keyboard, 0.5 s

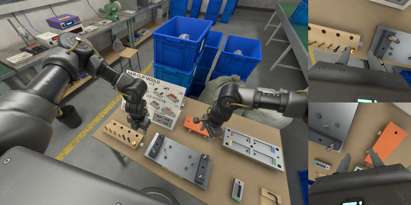R 278 620 309, 0 100 -1, -20 1 98, 56. L -76 615 332, 0 100 0, 88 0 -47, 50. Base. Camera 754, 0 75 66, 100 0 0

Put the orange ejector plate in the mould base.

R> d20 f30 w99 e34
